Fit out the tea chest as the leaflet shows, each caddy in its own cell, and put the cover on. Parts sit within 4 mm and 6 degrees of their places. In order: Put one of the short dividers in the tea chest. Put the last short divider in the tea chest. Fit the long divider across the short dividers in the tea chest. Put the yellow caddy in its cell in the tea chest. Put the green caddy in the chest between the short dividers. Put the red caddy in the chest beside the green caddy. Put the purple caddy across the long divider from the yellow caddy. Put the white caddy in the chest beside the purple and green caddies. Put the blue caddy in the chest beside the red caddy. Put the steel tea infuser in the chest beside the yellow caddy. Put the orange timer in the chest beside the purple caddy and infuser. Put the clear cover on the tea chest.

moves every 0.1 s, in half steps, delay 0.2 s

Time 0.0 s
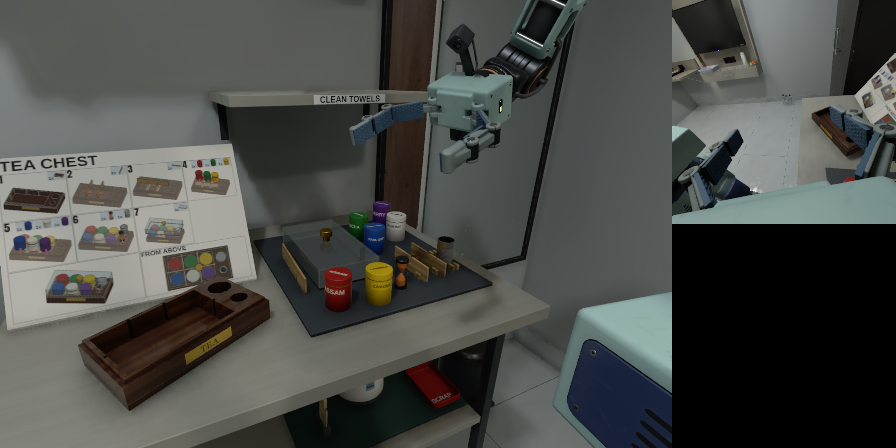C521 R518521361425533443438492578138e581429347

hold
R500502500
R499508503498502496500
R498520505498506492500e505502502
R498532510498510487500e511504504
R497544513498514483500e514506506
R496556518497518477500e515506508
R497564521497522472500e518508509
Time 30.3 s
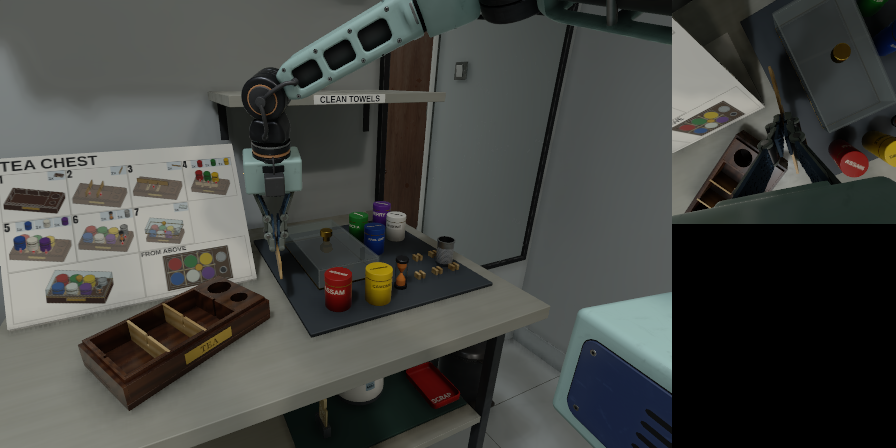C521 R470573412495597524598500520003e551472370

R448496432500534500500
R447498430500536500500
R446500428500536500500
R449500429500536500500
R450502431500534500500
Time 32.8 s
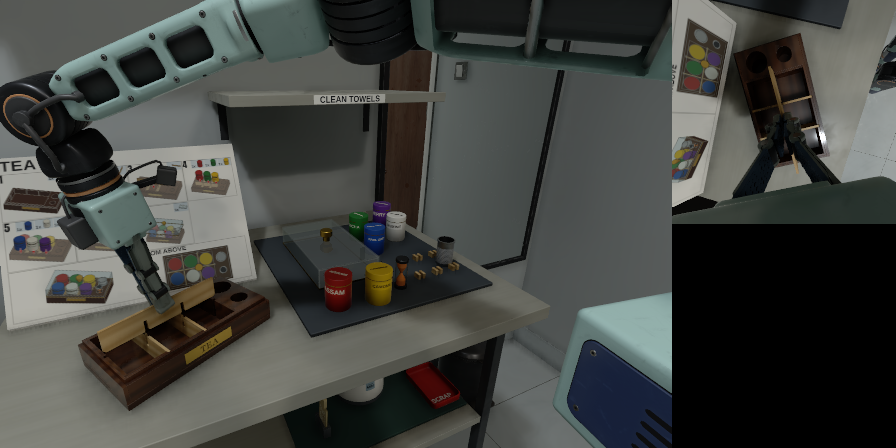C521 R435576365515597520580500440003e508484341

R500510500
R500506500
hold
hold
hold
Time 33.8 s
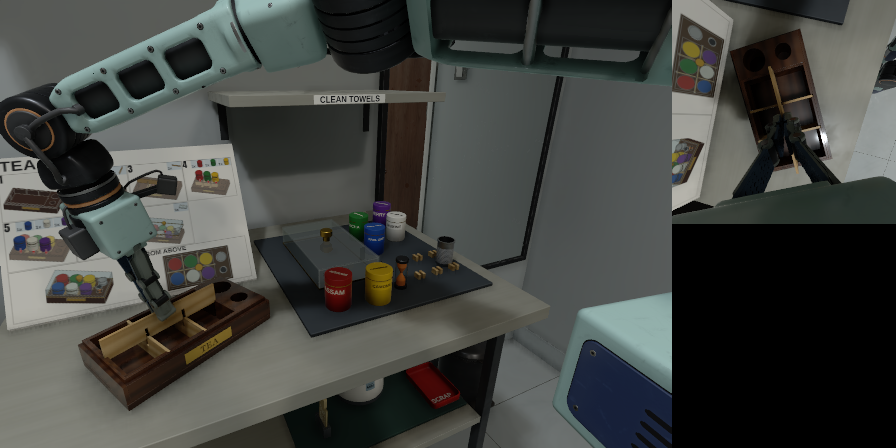C521 R435579364515597521580500440003e508486340

R500528500501500502500
R500522500
R501512502
R501506502
hold
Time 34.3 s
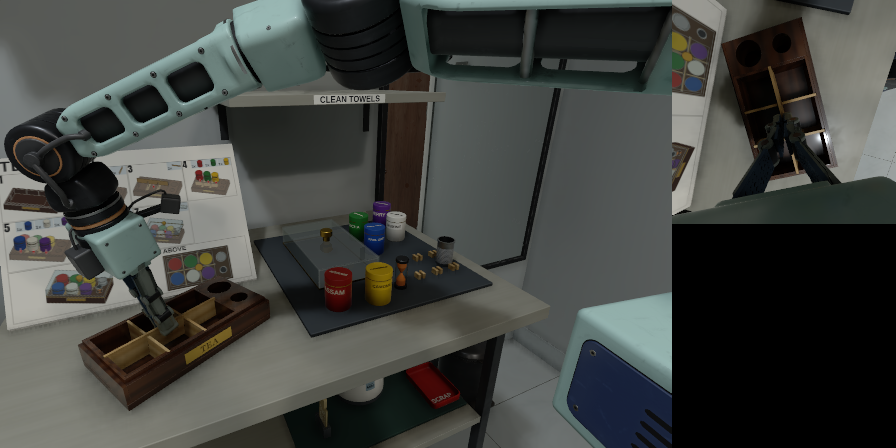C521 R435586364515597521580501440003e507490340

R500502500
hold
hold
hold
R500502500500500500512
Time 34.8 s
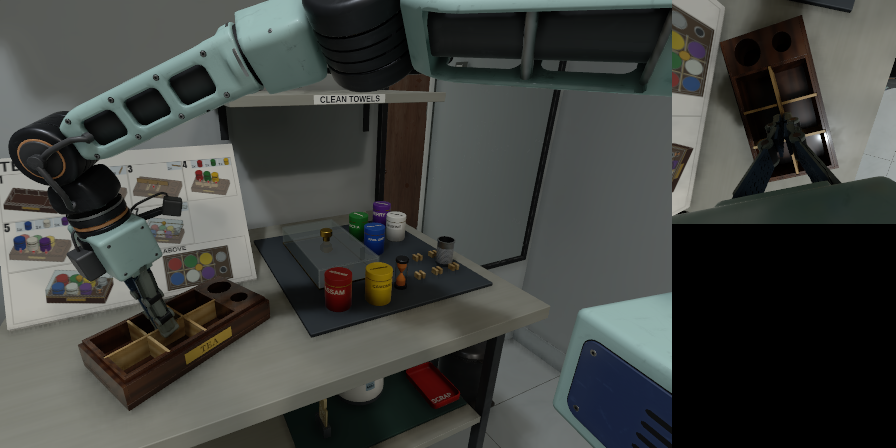C521 R435587364514597520580501440003e507490340

hold
hold
hold
R500496500
R499478498
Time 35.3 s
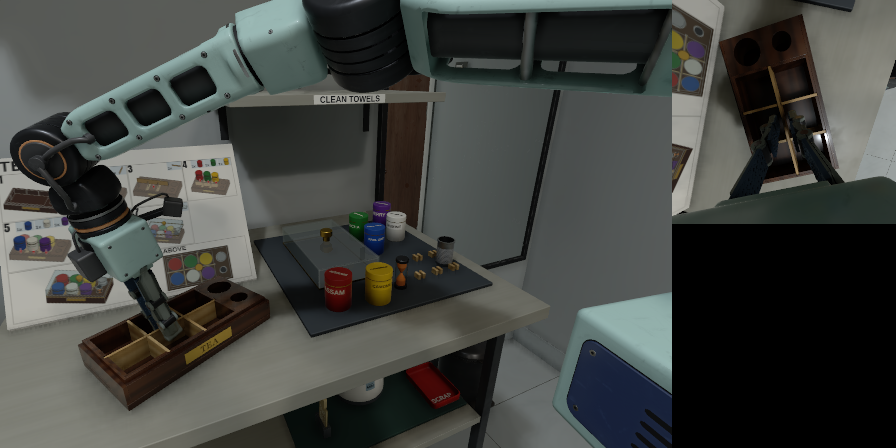C521 R435587365514597520580501440018e507490341

R498458496
R508444498502494499500
R521440503504488498500
R541446511506482499500
R558460518509476500500
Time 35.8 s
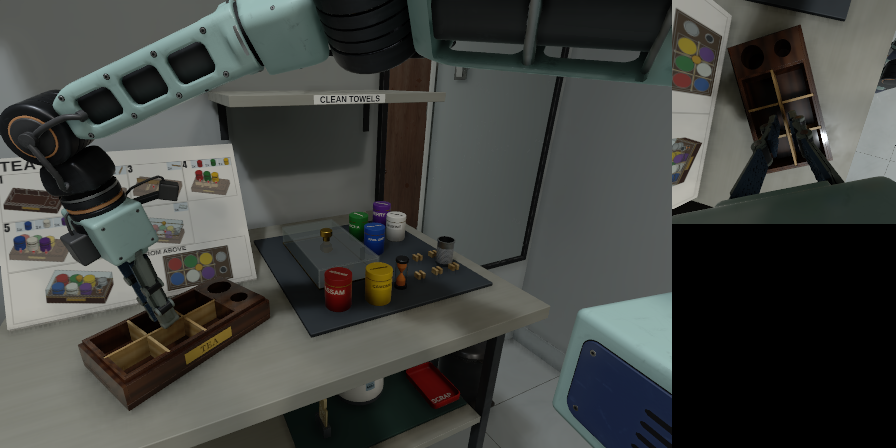C521 R436579364514597521581501442018e509484341

R570474523509472500500e566430543
R574484523509470500540
R580492525511468499540
R584496525510468497540
R584498525510468497540
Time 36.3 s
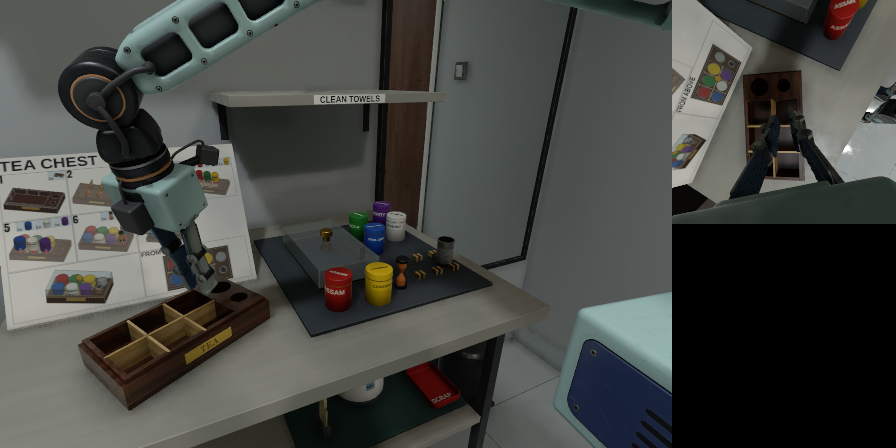C521 R453569369506594534594506465026e528461352

R582500526511466499529
R582500526511466499500e568454511
R586500529511466499500e569458508
R584500530511468499500e568458502
R583500528511468499500e566462498
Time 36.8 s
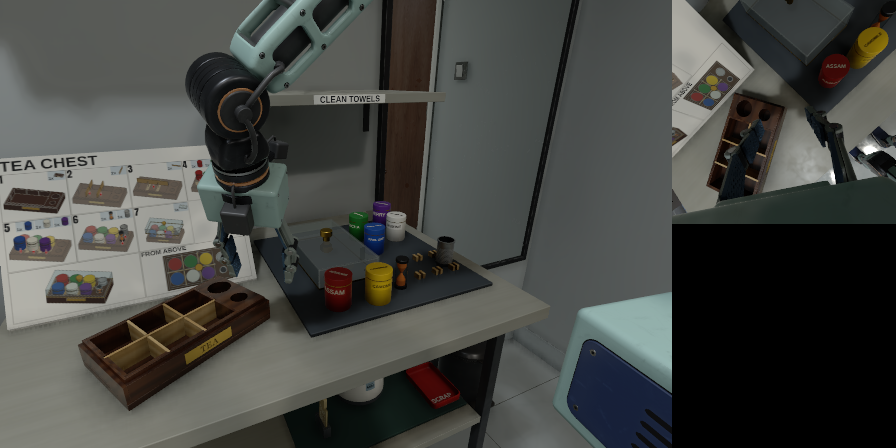C521 R476569377494590544600508497074e547446355

R582498526513466498500e569466499
R583498528513466498500
R582500526511468499500
R582502526511468499500
R578500526512468501500
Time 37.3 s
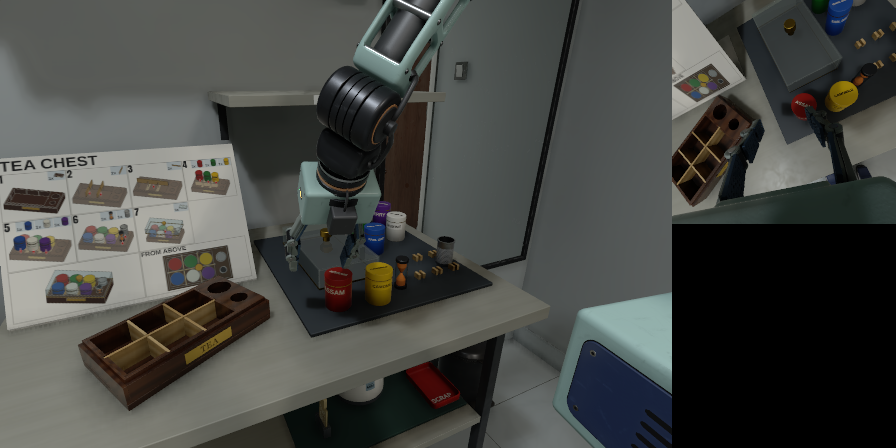C521 R497568383481585550596506527074e562439355

R572500524510468502500
R569502521509472500500
R561504519509474500500
R547504517507480501500
R531504513504486500500
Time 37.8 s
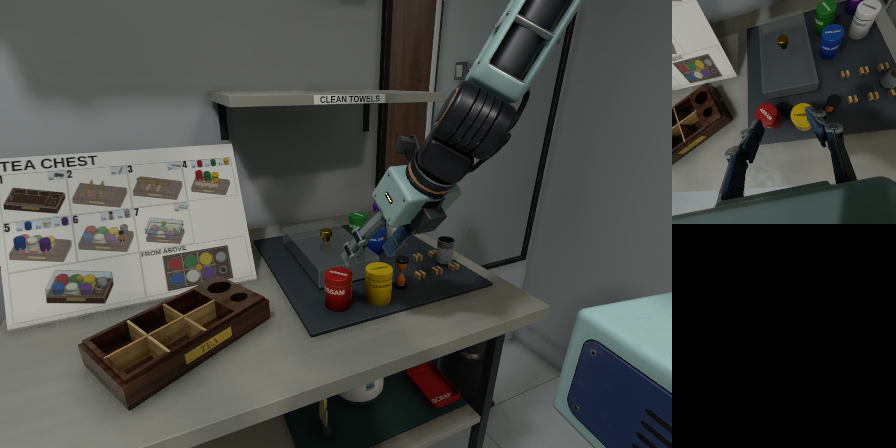C521 R518569390466580550585503553074e586437356

R515506508504492500500
R505508506
R502506504500500500500
hold
hold
